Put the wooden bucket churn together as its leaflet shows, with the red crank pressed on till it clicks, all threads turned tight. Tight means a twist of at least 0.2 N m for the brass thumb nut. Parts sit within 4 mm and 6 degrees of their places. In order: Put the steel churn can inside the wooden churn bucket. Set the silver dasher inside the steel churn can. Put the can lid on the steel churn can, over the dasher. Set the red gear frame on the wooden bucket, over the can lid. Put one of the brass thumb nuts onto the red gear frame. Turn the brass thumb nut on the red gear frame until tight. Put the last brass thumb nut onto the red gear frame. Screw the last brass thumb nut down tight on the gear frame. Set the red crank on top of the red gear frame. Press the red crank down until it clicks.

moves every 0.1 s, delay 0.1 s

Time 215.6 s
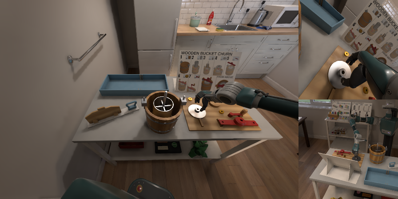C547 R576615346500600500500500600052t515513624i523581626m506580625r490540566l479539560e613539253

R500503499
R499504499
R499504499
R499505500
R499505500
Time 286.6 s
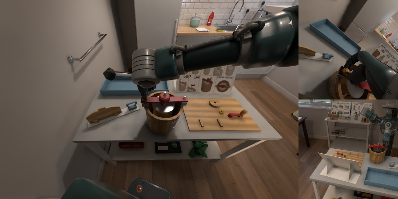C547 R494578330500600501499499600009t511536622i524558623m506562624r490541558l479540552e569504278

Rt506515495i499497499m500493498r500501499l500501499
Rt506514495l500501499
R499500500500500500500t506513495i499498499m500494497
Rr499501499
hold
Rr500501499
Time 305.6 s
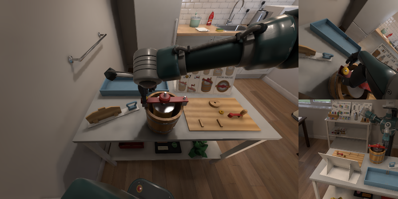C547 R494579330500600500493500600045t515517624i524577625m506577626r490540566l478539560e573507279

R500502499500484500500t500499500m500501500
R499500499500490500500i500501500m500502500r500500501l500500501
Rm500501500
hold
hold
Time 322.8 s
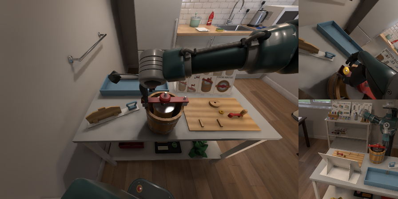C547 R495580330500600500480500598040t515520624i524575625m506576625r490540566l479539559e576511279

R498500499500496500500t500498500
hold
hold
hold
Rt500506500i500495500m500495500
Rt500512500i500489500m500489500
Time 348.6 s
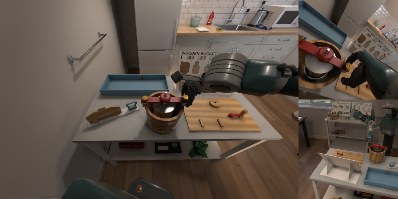C547 R544579326500600501508499600051t515516624i525583626m507579626r490541566l479539560e609522251

R495501509i499494499m500499500
R486500509i500498500
R491500505i500500501
Rm500501500
Ri500501500
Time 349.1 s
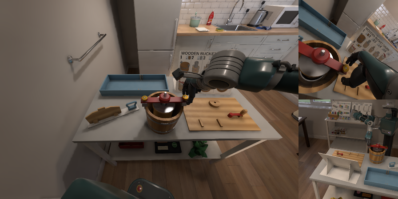C547 R543580329500600500508500600047t515516624i524577626m506577625r490541566l479539560e607522254

hold
hold
hold
hold
hold
R485500500
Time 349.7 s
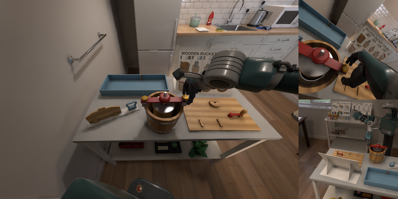C547 R543580329500600500509500600047t515516624i524578625m506578625r490541566l479539560e607522254

R474500499
R478499495
R493499489
R511499488e510501484
R523500491e515505478
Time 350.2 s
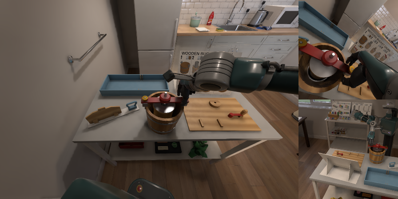C547 R538579326500600501508499600049t515516624i524578625m507582626r490541566l479539560e606520256

R526500498m499495499
R521501503i499498500m499492499
R505501507i498493500m500497500
R487500509
R474499507i500499500m500501500
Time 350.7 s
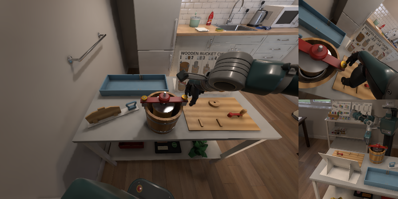C547 R543580329500600500509500600046t515516624i523577626m506577625r490541566l479539560e607522254

R472500501
R481500494
R494499489i500501500
R511499489e509501485
R523500493e515505478
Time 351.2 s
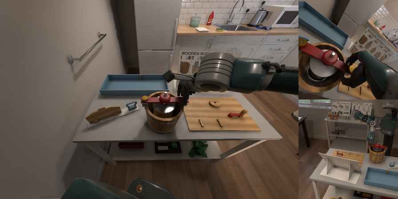C547 R538579326500600501508499600049t515516624i524578626m507583626r490541566l479539560e606520256

R527500498m499495499e515508480
R521500503m499492499e510507488
R505501507i499494499m500497500e500502502
R487501510m500499500
R474500507i500499500m500501500
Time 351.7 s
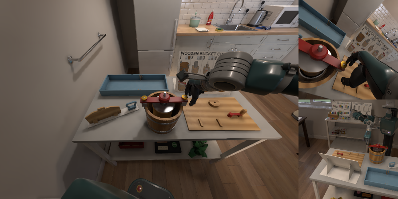C547 R545580328500600500508500600047t515516624i524578625m506577625r490541566l479539560e608523252

R471499501
R481499493
R495500489
R512499489
R523499493e515506479
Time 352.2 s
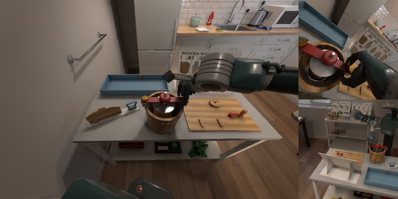C547 R537580327500600500508500600048t515516624i524577625m507580625r490541566l479539560e604520258

R526501498e514506480
R520501503m499492499
R505500507m500497500
R488500509i499496500m500499500
R475500507i500499500m500501500
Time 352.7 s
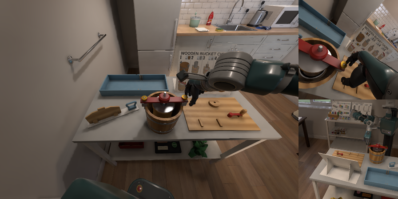C547 R543580329500600500509500600046t515516624i524577625m506576625r490541566l479539560e607522254

R471500501
R480499494i500501500
R494499489
R512499489
R523500492e515506478
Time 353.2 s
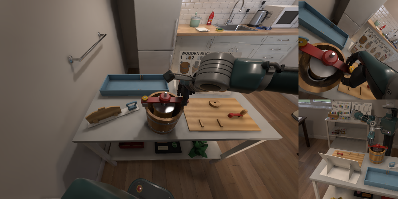C547 R538580326500600501508499600049t515516624i524577625m507582626r490541566l479539560e606521256

R526501498e514506480
R521501503m499492499
R505501507i499494500m500497500
R487500509i499496499m500499500
R474499507i500499500m500501500
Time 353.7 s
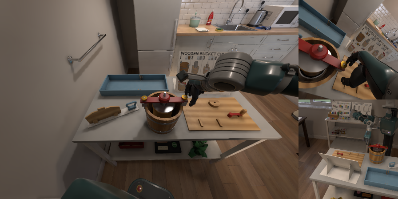C547 R544580328500600500508500600047t515516624i524578626m506576625r490541566l479539560e608523252

R472500501
R481500494
R495499489
R511499489e510501485
R523500493e515505478
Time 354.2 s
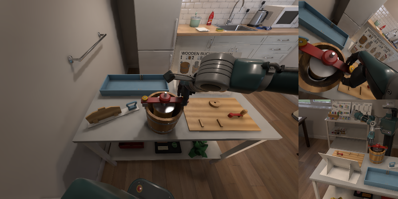C547 R538580326500600501508499600049t515516624i524577626m507583626r490541566l479539560e606521256

R526501498
R521500503m499492499
R505500507m500498500
R487500509i499496499
R474500507i500499500m500501500
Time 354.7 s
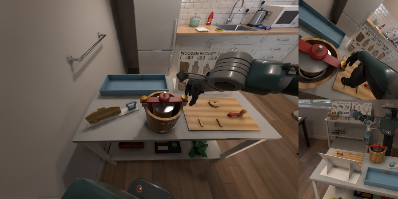C547 R544580328500600500508500600047t515516624i524578626m506577625r490541566l479539560e608523252

R472500501
R481500494i500501500
R494500489e500496497
R511499489
R523499492
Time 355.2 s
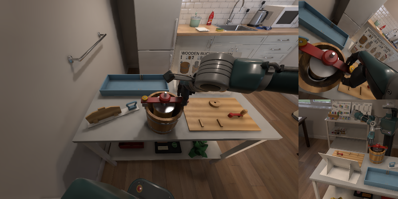C547 R538580326500600501508499600049t515516624i524577625m507582626r490541566l479539560e606520256

R527500498
R522501503m499492499
R505501507i498494500
R487500509m500499500
R474500507m500501500e486492519
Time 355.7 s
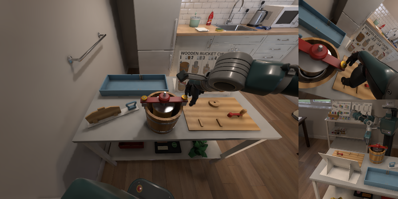C547 R543580329500600500509500600046t515516624i523577625m506577625r490541566l479539560e607523254

R471500501e485490518
R481499494i501500500
R495499489
R512500489
R523500493
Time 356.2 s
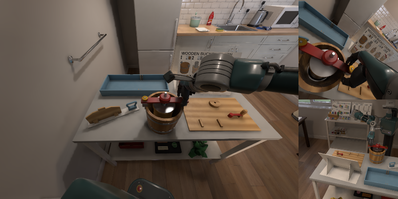C547 R538580326500600501508499600049t515516624i524577625m507583626r490541566l479539560e606520256

R526501498m499494499
R521501503m499492499
R506500508i497494500m500497500
R490500511m500500501
R485498510i499499500m500501500
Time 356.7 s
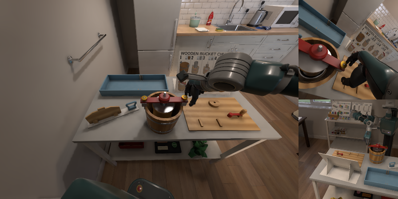C547 R544580329500600500508500600046t515516624i523577626m506577625r490541566l479539560e607523254

R489497507i500501500m500501500e493494507
hold
R498498500
hold
hold
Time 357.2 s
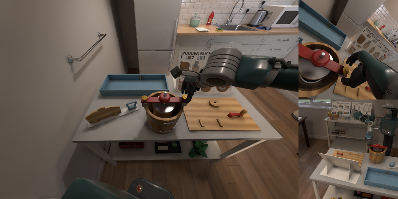C547 R542579331500600500509500600047t515516624i523578626m506578625r490541566l479539560e606521256

hold
hold
R499500499
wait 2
R499501499t500505500i500494500m500494500
Rt500511500i500489500m500489500
Rt500512500i500488500m500488500
R498500500t500511500i500488500m500488500
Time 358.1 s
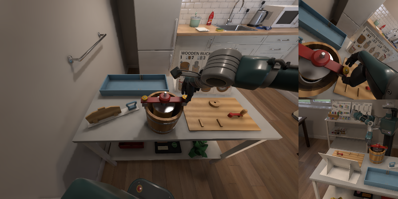C547 R542580331500600500509500600029t515524624i523568626m506568625r490541566l479539560e606521256

Rt500509500i500494500m500495500
Rt500499500
Rt501514495i499493497m500494497r500500498l500500499
Rt503529488i498486494m499487493r500500497l500500497
R499500499t504537484i497482493m499484492
Rt505538482i497482492m499484492r500500497l501500497
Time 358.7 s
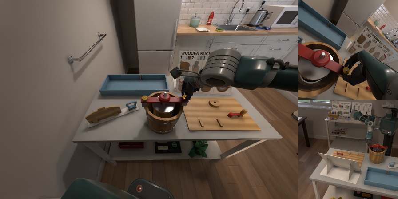C547 R542580331500600500509500600019t515528624i524563625m506562624r490541564l479539558e606521256

Rt504539482i497480492m499483492r500500497l501501498
Rl501501498
Rt504537483m500483492r500500497l500500498
R499499500500501500500t504536484i498481493m501485493l500500498
R499499500500507500500t503534485i498482493m502487494r500500497l500500498
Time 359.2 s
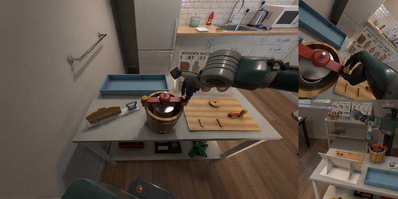C547 R542580331500600500509500600018t516529624i523563625m504560624r491540560l479540554e606521256

R499499500500514499500t502532487i497483494l500501498
R499499500500517499500t502530488i496484495m501488495r499501498
R499499499500517500500t503529489i497485495m499489495l500501499
R499499499500517500500t505527490i497486495l500501499
R500499499500518499500t506525491i497487495m499489495r500501499
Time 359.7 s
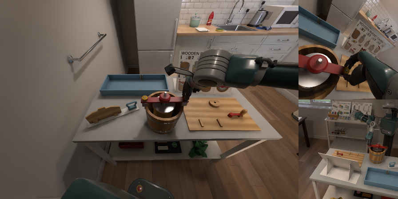C547 R542580331500600500534500594018t512529624i525562625m506562625r490541557l479541552e601518261

R500499499500518499500t507523493i497489496l500501499e486490511
R500499499500517500500t508522493m500490496r500501499
R500499498500511500500r500501499
Rt509523493
Rt510523492
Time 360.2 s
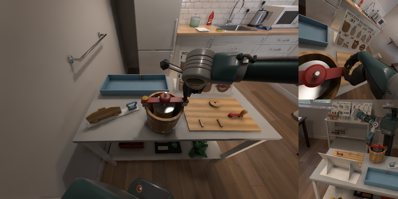C547 R542580331500600501556500583018t511529624i524562625m506562625r490542556l478542551e597515265

Rt510525492i497488496m499489495
R500499498500502499500
R500499498500508499500t510526491m500488495
R500500498499514500500i497486495
R500500498499517500500t510525491
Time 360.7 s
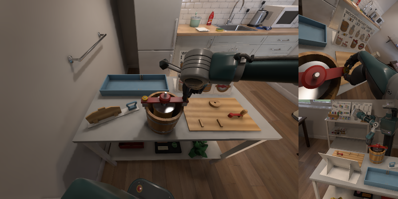C547 R542580330500600501563499578018t512529624i524563626m506562625r490542556l478542551e594514267

R499499499500517500500m499491496
R497499500500511499500
Rt509523492m499495497
hold
Rt511522493m500495498
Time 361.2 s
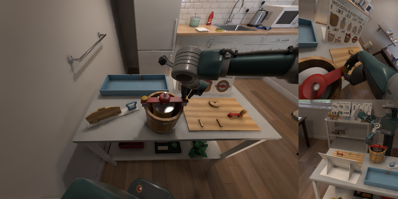C547 R542580330501600500576499565017t512529624i524563626m506559624r490542556l478542551e590513270

R498499500500501500500t511523492
R498499500500508500500m500494498
R497499500500515500500e488496508
R497499501500518500500
R497499501500518500500t514523492
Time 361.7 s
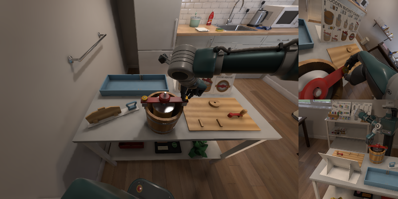C547 R542580330501600500586500550017t510530623i524563626m506560625r490542556l478542551e586512273

R497499500500512500500
R497499502t516521493m500496498
hold
Rt515519494m500498499
R497499502501502500500t514518494i498486495m500499499
R497499503501508500500
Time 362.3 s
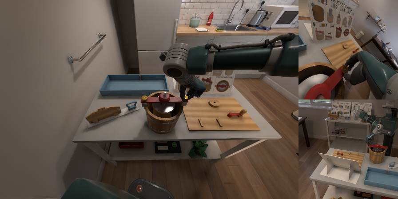C547 R542580330501600500591499541015t511530623i524563626m506558624r490542556l478542551e584512275

R497499503500514500500e490498506
R496499503500517500500e485492505
R496499503500517500500t515519493i497485494m500498499e483489504
R497499503501511500500e489492502
R497499502t517520493i496483494m499496499
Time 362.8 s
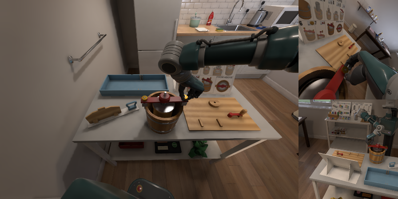C547 R542580330501600499598499518015t509531623i525564626m506559624r490542556l478542551e577509277

Rt517522492i496482493m499494498
Rt515527489i496480492m500492497
R499500499500500500500i497479492
Rm500493497
hold
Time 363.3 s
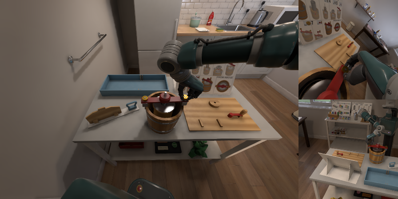C547 R542580330501600500599499517015t516530624i523565626m506556623r490542556l478542551e578509277

Rt511527489m500499500
Rt510527489i497478491m500501501
Rt507518494i498485495
Rt502504499i499497499m500500499
Rt500499500i500501500m500500499
Rt501499500i500501500m500501500
Rt502498500i500502500m500502500
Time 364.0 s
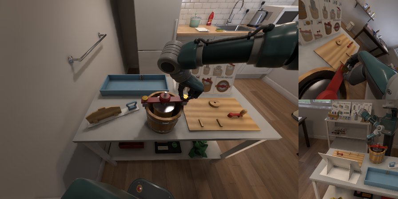C547 R542580330501600500599499516017t515528624i524567626m505555622r490542556l478542551e578509277

Rt502498500i500502500m500503500
Rt501494500i500506500m500512502r500499502l500499501
Rt500487500i500510499m501522502r500497503l501497503
Rt499489500m501525502r500498506l500499504
Rt499494500m501513501r500499504l500499503
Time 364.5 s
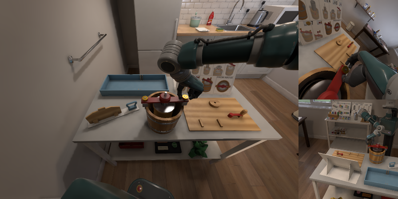C547 R542580330501600500599499516044t516517624i523576625m506576624r490540559l478540553e578509277

Rm500502501r500500503l500499506
Rr500500502
Rr500500502
Rr500500502
Rr500500502
Rr500500502
Rr500500502
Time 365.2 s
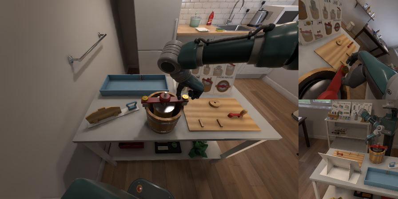C547 R542580330501600500599499516047t516516624i523578625m506578625r490540565l478539559e578509277

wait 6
R498499500
hold
hold
R499500499500500501500
hold
R499500499500500500500
R498499500500495499500t500503500i500499500m500499500
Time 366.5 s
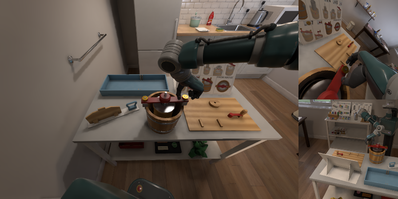C547 R542580330500600500599500516047t516516624i523578625m506578625r490540566l478539559e578509276

R498499501500488500500t499500500i500500501m500500501
R498499501500484500500t500504500i500498500m500498500
R499499501500483500500t499500500i500500501m500499500
R498499501500483500500i500499500
R499500500500483500500
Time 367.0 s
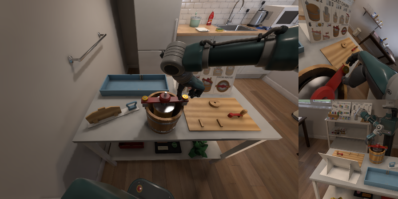C547 R542580331500600500592500540043t515518624i523577626m506576625r490540566l478539559e582509274

R499500499500483500500
R499500500501483501500e512501490
R499500500501483500500
R499499500500483500500
R498500500500483500500
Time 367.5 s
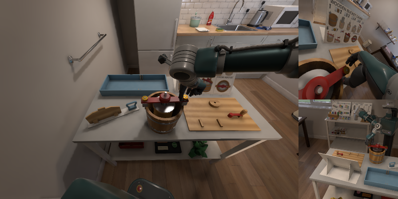C547 R542580331501600500575499567044t515517624i523576626m506576625r490540566l478539559e589510268

R498500500500483500500
R499500500500483500500
R499499501500484501500
R499500500500483501500
R499500500500483500500e513506489
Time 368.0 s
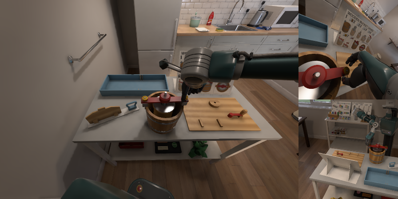C547 R542580332500600500553500585044t515517624i523576626m506576625r490540566l478539559e595513264

R499500500500483500500
R498499500500483500500
R498499500500488500500
hold
hold
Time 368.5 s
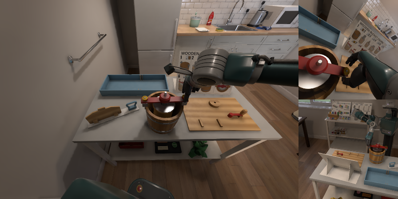C547 R542580332501600500526500597044t515517624i523576626m506576625r490540566l478539559e601516260

hold
R499500499
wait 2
R499500498
R499500497
hold
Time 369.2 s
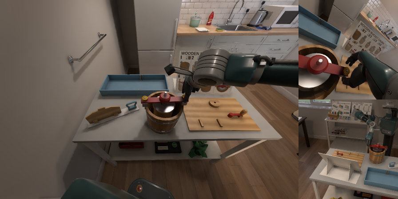C547 R542580332501600500526500597044t515517624i523576626m506576625r490540566l478539559e601516259

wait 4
Rt500505501i500494500m500495500
Rt500510501i500488500m500489500
Rt500511500i500488500m500488500
Rt500512500m500489500
Rt500505500i500494500m500495500
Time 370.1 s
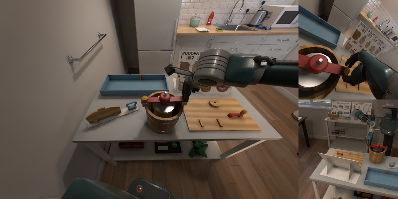C547 R542580332501600500526500597024t515526625i524565626m506565625r490540566l478539559e601516259

Rt501506498i500496499m500497499
Rt502522492i498488496m500490495r500501498l501501498
R499500499t504534485i497483493m499484492r500500497
R499499499500504500500m499485493l501501497
R499499499501511500500t503534485i498482493m499485493r500500497
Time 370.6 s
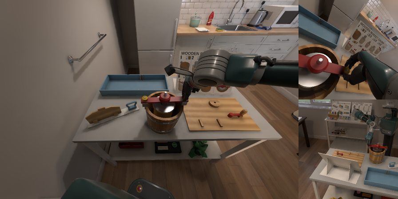C547 R542580332500600500528500596018t516529624i523563625m505563625r490540564l479540557e601516260

R499499500501516500500r500500497l500500498e489492508
R500499500500517500500t504532486r500500497l500500498
R500499500500517500500t505530487i496484493m501486493r500500497l500500498
R500499500500518499500t506527489i496486495m501487494l500501498
R500499499500514499500t507526490i496487495m500488494r500501497l500501498
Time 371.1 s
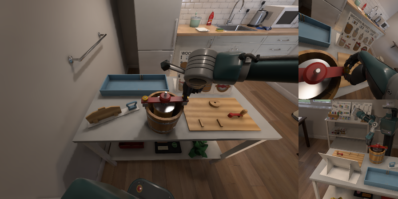C547 R542580332500600501555499583018t511530624i525562625m506563625r490540559l479540554e595513265

R499499499500507500500t508525491i497488496m499489495l500501498
Rt510524491i497489496l500501498
Rr499501499
Rt511524491r499501499
R500499499499504499500
R500499499499509499500t511526490i497487495m500488494r500501499
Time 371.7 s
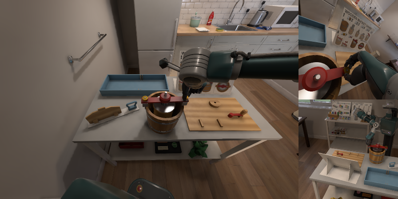C547 R542580332500600501560499580018t511529624i525562625m506563625r490542557l478542551e593512266

R500499498500513500500e489494507
R500499498500515500500t512527489i496486495m500487494r500501499
R500499498500512500500
Rt512528489i496484494m499490496
hold
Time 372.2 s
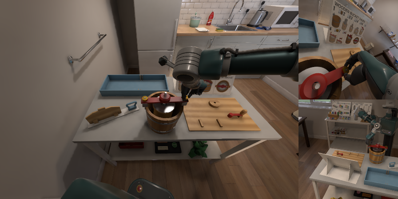C547 R542580331500600500575500566017t512530623i524563625m507561623r490543556l478542551e589510269

hold
R498499501500508499500
R497499501500515499500
R497499501500518500500t513527489m500493497
R497499501500517500500
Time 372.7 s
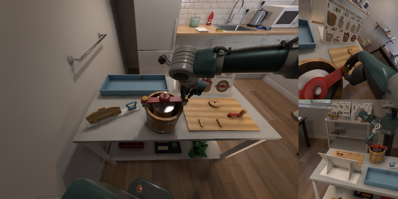C547 R542580331501600500582499558016t511530623i524563625m505560623r490543556l478542551e586510271

R497499501500511500500
R497499501500505500500t516526490
hold
Rt518526490
R498500500500500500500
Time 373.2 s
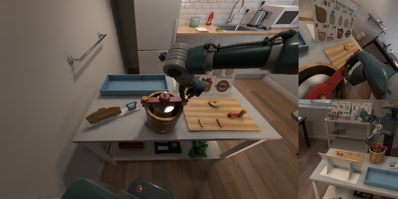C547 R542580331501600500590499544016t510530623i524563625m506561624r490543556l478542551e583510274

hold
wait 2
Rt514523492i497485495m500493498
R498499501t507510498i498494498m500497499
R497498502t500499500i500501500m500501500
hold
